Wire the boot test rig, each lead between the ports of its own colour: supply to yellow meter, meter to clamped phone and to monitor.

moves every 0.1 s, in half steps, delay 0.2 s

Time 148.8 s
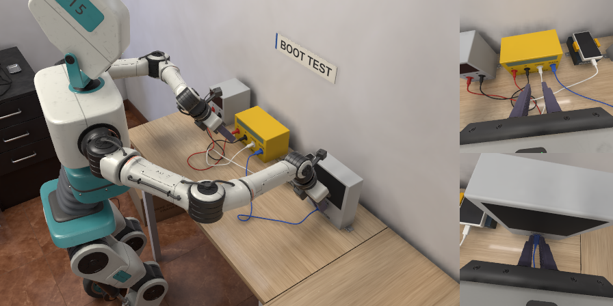C539 R570761507538589526556500417015e485692447 L497747580549581533556500417030e432698626

R506500504
R498500501
R497500499
R497500499
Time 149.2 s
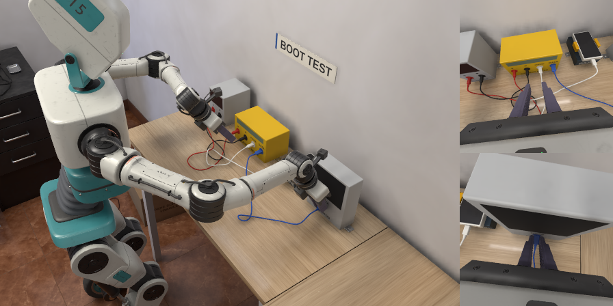C539 R570761507538589526556500417015e484692445 L498747580549581533556500417030e432698626

hold
hold
R497500499501498502515
hold
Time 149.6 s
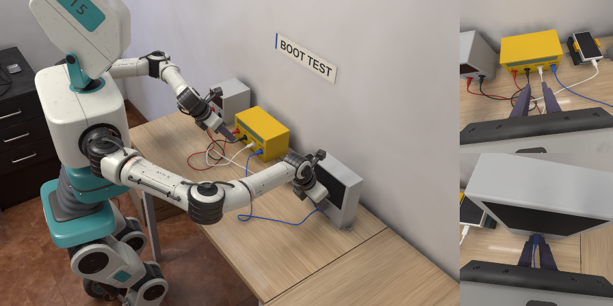C539 R570761507540588527556500417015e484692444 L498747581549581533556500417030e432698626

hold
hold
hold
R500500500
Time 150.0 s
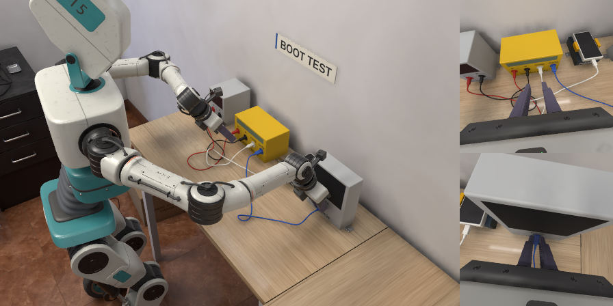C539 R570761507539588527557501418030e484692444 L498747581549581533556500417030e432698626

R497494499
R491480495
R481462486
R470444478
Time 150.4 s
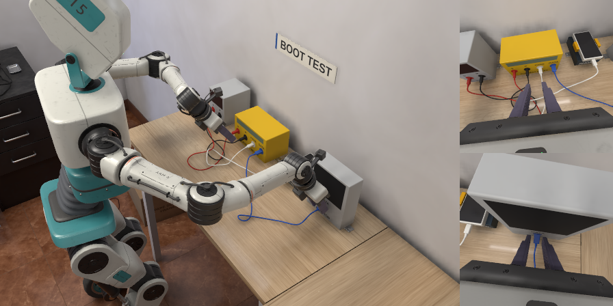C539 R569759507539588527557500418030e483691443 L498747581549581533556500417030e432698626

R461430472
R453426469
R456436470
R468454478
